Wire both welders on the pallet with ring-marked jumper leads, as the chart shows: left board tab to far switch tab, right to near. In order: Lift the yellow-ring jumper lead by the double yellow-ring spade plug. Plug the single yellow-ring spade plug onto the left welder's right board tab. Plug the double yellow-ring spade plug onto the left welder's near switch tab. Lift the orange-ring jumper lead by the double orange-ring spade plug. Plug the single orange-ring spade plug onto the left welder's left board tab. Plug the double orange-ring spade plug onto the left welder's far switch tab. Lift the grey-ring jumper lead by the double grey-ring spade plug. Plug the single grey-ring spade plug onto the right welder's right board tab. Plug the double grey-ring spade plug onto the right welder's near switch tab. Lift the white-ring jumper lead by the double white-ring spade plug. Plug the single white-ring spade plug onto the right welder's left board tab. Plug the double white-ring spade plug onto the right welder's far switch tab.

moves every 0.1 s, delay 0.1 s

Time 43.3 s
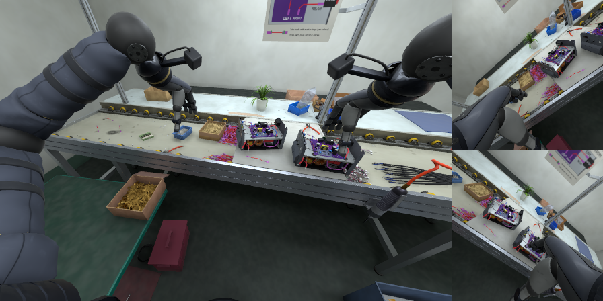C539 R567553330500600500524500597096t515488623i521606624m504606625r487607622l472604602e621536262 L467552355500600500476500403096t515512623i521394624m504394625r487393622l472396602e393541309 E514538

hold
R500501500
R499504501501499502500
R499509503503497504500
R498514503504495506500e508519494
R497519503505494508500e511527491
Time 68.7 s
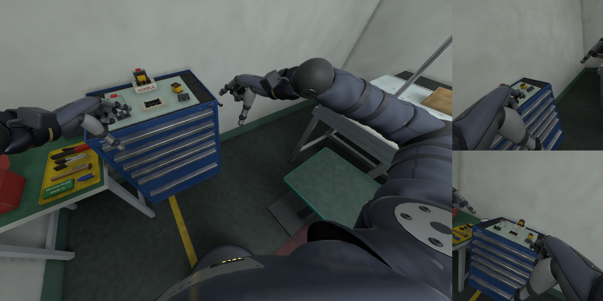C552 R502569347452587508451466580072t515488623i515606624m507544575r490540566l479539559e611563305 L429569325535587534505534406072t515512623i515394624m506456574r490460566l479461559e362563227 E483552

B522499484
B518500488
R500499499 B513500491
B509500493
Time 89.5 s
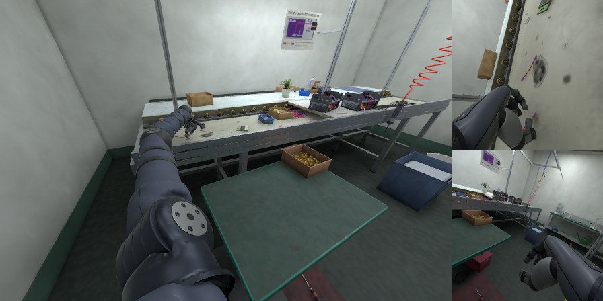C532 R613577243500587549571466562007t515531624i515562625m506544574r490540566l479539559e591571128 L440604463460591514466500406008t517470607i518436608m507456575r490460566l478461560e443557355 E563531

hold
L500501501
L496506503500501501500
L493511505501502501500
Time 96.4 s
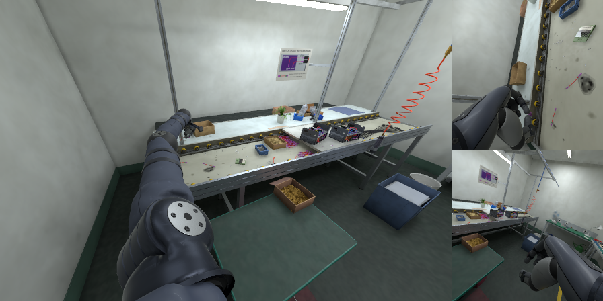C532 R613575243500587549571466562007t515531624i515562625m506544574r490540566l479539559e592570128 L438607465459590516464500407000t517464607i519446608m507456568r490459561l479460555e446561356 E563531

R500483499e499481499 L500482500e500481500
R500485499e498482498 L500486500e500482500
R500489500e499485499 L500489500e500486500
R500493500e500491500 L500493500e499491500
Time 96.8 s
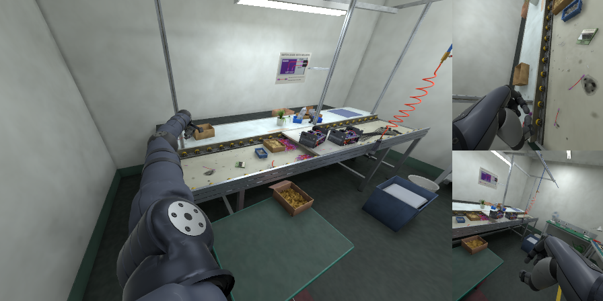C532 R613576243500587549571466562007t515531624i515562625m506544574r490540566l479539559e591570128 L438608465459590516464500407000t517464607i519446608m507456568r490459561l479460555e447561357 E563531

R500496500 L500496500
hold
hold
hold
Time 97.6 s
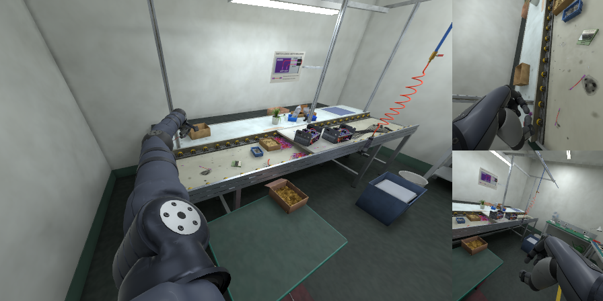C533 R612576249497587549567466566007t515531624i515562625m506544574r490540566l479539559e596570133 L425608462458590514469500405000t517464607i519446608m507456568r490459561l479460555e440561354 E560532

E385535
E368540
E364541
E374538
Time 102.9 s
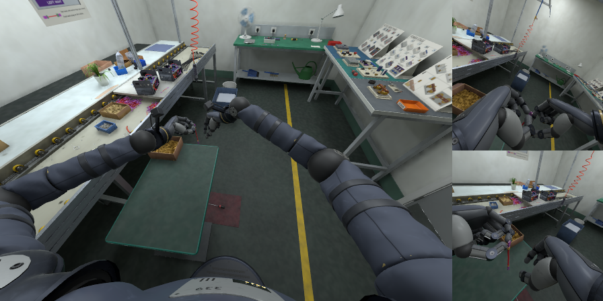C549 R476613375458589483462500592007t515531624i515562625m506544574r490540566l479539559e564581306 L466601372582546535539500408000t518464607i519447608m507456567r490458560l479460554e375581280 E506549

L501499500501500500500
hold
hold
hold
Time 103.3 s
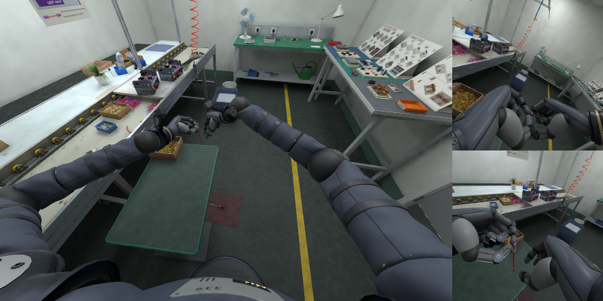C549 R476613375458589483462500592007t515531624i515562625m506544574r490540566l479539559e564581306 L469601373583544535539500408000t518464607i519447608m507456567r490458560l479460554e377583281 E506549

hold
hold
hold
R493506495499503498500e498497501
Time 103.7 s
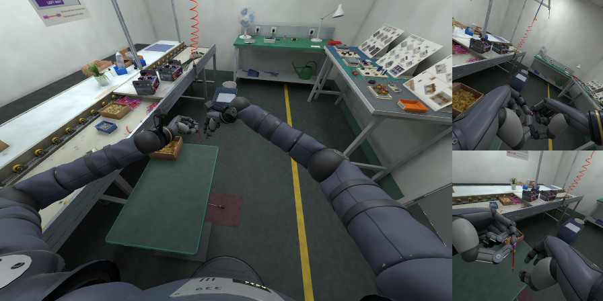C549 R476614375458589483462500592007t515531624i515562625m506544574r490540566l479539559e564581306 L469601373583544535539500408000t518464607i519447608m507456567r490458560l479460554e377583281 E506549

R487513491497506496500
R486513491498505497500
R488510493499502498500
R493505496
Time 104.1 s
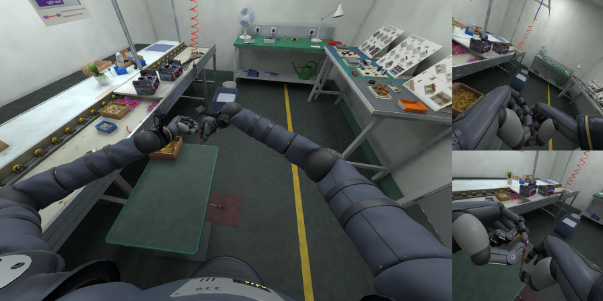C549 R471618372461590483468504595007t515531624i515562625m506544574r490540566l479539559e562581307 L469601373583544535539500408000t518464607i519447608m507456567r490458560l479460554e377583281 E506549

R498502499500500500500
hold
hold
hold
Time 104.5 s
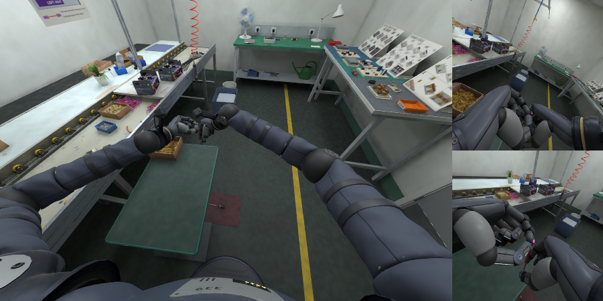C549 R470619371461590483468504595007t515531624i515562625m506544574r490540566l479539559e560581306 L469601373583544535539500408000t518464607i519447608m507456567r490458560l479460554e377583281 E506549

Rt500504500i500498500
Ri500497500
Rt500504500i500497500
Rt500504500i500496500
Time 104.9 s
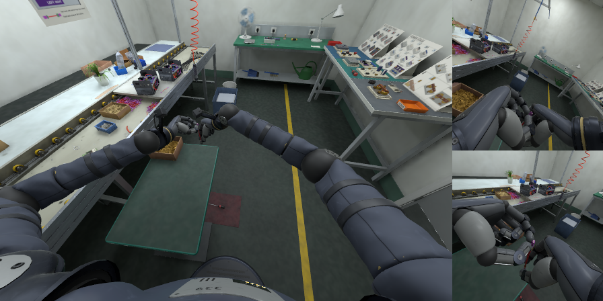C549 R470619371461590483468504594002t515534624i516560625m506544574r490540566l479539559e560581306 L469601373583544535539500408000t518464607i519447608m507456567r490458560l479460554e377583281 E506549

hold
Rt500504500i500496500
Rt500504500i501496500
Rt500500499i500499500
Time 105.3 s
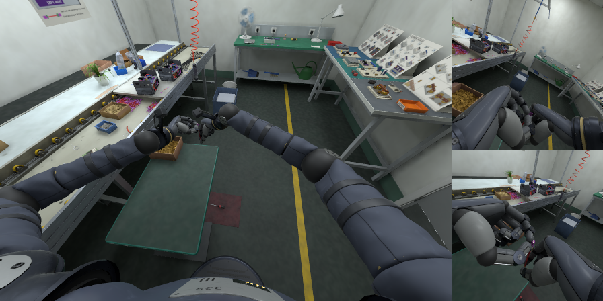C549 R470619371461590483468504594000t515538624i516557626m506544574r490540566l479539559e560581306 L469601373583544535539500408000t518464607i519447608m507456567r490458560l479460554e377583281 E506549

Rt501504498i501496498r500500499
Rt501508497i501492497m500500497r500500497l500500498
Rt501511496i502490496l501500497
Rt501510497m500500497r500500497
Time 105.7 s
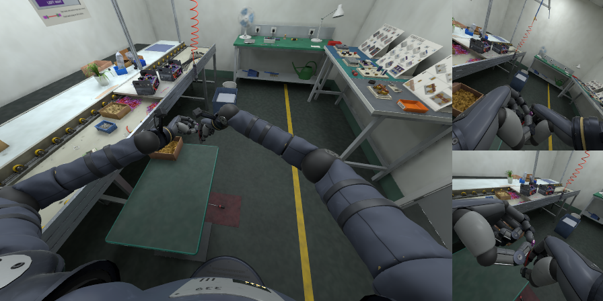C549 R470619371461590483468504594000t515539624i516555625m506544572r490540564l478539558e560581306 L469601373583544535539500408000t518464607i519447608m507456567r490458560l479460554e377583281 E506549

Rm500500497r500500497l501501497
Rm500500497r500500497
Rm500500497r500500497l500500498
Rm500500497r500500497l500500498 Lr500500501
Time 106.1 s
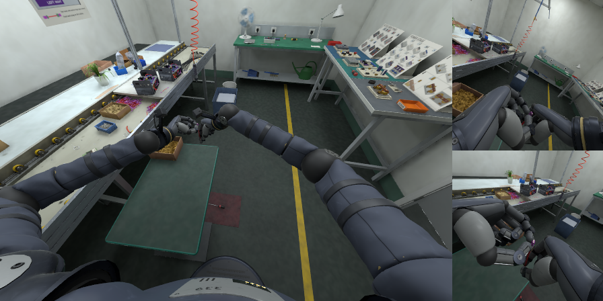C549 R470619371461590483468504594000t515539624i517555625m506544569r490540560l479540555e560581306 L469601373583544535539500408000t518464607i519447608m507456567r490458560l479460554e377583281 E506549

Lt500499500i500501500r500500501
Rm500500497r500501498l500501498 Lt500501500i500499500r500500499
Lt500502500i500498500r500500499
Rm500500497 Lt500504500i499495500
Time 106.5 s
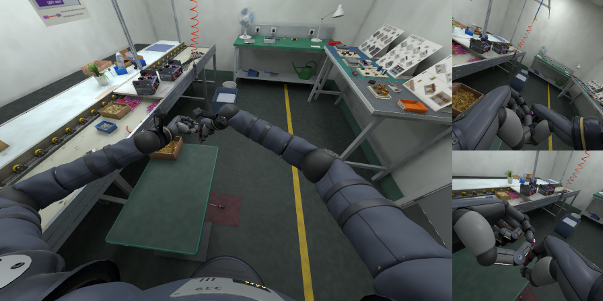C549 R470619371461590483468504594000t515539624i517555625m507544565r491540558l479540552e560581306 L469601373583544535539500408000t518465607i519446608m507456568r490458560l479460554e377583281 E506549

Rm500501498r499501499l500501499 Lt500507501i499491500m500500502r500501503l500500502
Lt500504500m500500505r500501505l500501504
Lm500500505l500501504
Ri501491497r500502499 Lm499500504r500501503
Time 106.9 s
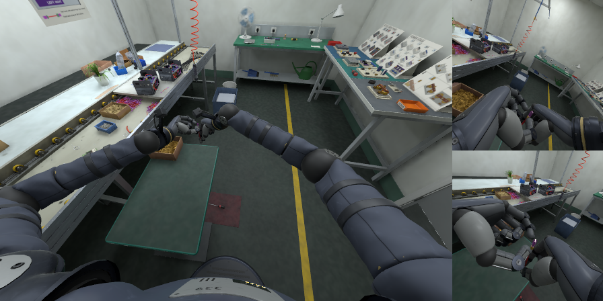C549 R470619371461590483468504594000t515539624i517555625m507545563r490541557l478542551e560581306 L469601373583544535539500408008t518470607i518438608m507456571r491459563l479460557e377583281 E506549

Ll500500502
L499499499r500500501
L491495496
L481490492
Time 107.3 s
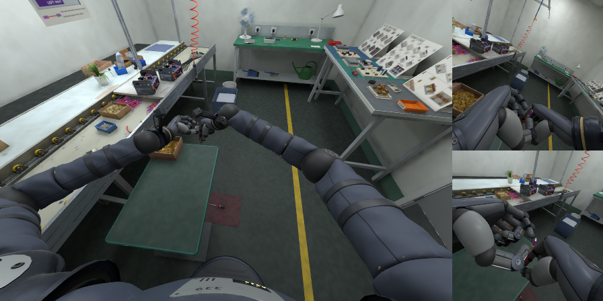C549 R470619371461590483468504594000t515539624i517555625m507545563r490543556l478542551e560581306 L468601372583544535539500408008t518470607i518437608m506456574r491460565l479461559e377583281 E506549

L475487491
R501498500 L474486493
R504492503 L478487496
R508484507 L485491498
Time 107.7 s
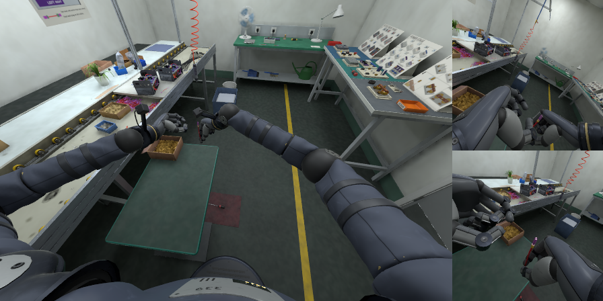C549 R470619371461590483467504594000t515539624i517555625m507545563r490543556l478542551e560581307 L459596369583544535539500408009t518470607i518437608m506456574r491460566l479461560e371576275 E506549

R510480508 L493495500
R511480508 L498498500
R509484506
R506487504
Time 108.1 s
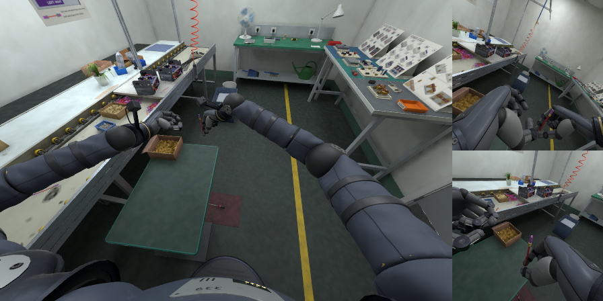C549 R474610375461590483468504595000t515539624i517555625m507545563r490543556l478542551e562577308 L454593369583544535539500408009t518470607i518437608m506456574r491460566l479461560e368572272 E506549

R503492503
R501498501
hold
hold
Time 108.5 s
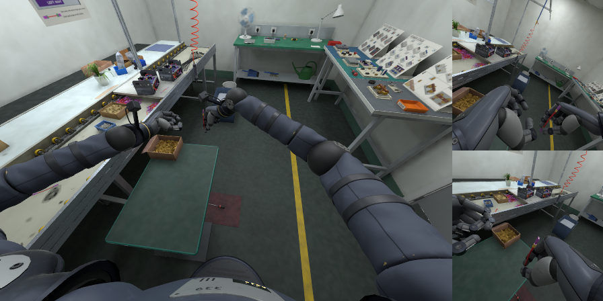C549 R475608376461590483468504595000t515539624i517555625m507545563r490543556l478542551e562575308 L454593369583544535539500408009t518470607i518437608m506456574r491460566l479461560e368572272 E506549

hold
hold
B500500498
B500500494
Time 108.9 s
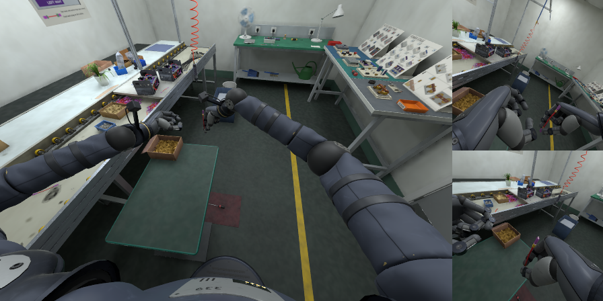C549 R475608376461590483468504594000t515539624i517555625m507545563r490543556l478542551e562575308 L454593369583544535539500408009t518470607i518437608m506456574r491460566l479461560e368572272 E506549

B500500490
B500500487
B500500485
B500500485
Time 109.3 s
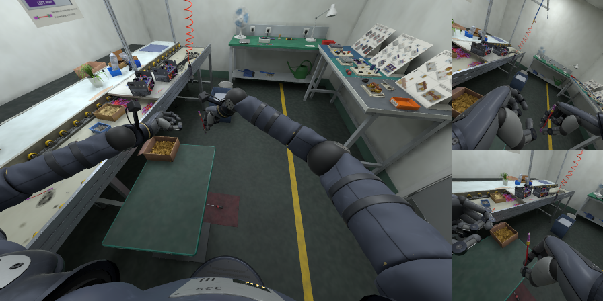C549 R475608376461590483468504594000t515539624i517555625m507545563r490543556l478542551e562575309 L454593369583544535539500408009t518470607i518437608m506456574r491460566l479461560e368572271 E506549

Rt502509497 B500500485
L500500500 B500500487
B500500489
B500500493
